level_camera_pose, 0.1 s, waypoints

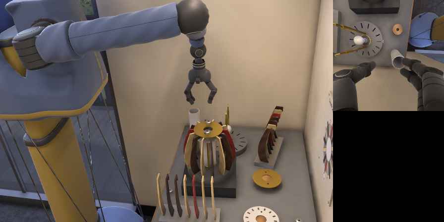R 92 838 1514, 0 100 0, -97 0 25, 66, tips 0 -45 177, 15 43 178, -15 43 178. Base. Camera 1071, -5 51 86, 100 10 0
R523710628500600500403500525066t500500500i500500500m500500500 B500500500

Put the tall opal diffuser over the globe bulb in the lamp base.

R514719635500600500404500527066 B500500499
